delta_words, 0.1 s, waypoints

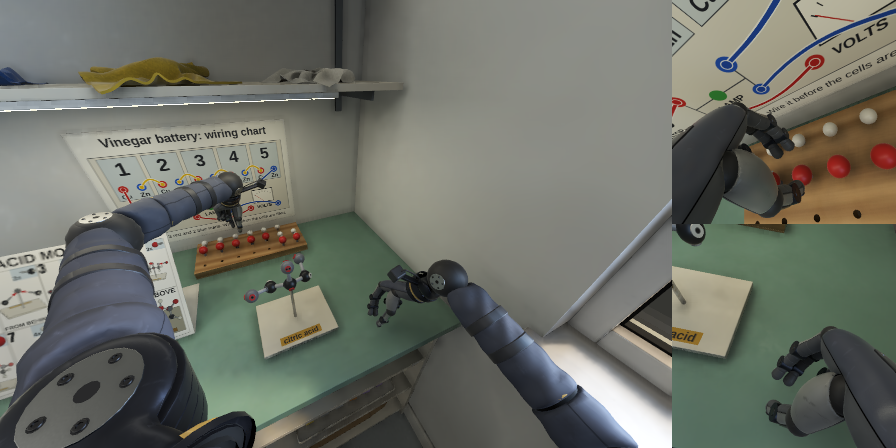R 106 523 351, -38 88 -29, -25 20 95, 22, tips 15 28 125, 23 65 126, 6 66 125, -10 40 66, -22 39 59. L -363 465 681, 0 100 -6, 63 -5 -77, 33, tips 15 -23 124, 23 -71 126, 6 -71 125, -10 -40 66, -21 -39 59. Base. Head 36 34. Camera 590, 0 56 83, 100 0 0

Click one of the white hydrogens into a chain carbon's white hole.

R left 1 tipaway 0 open 1t500500500i500500500m500500500r500500500l500500500 L left 51 down 10 away 10 tipaway 6 ccw 8 tipleft 7 close 1t500500500i500501500m500500500r500500499l500500500 B500500499 E496501
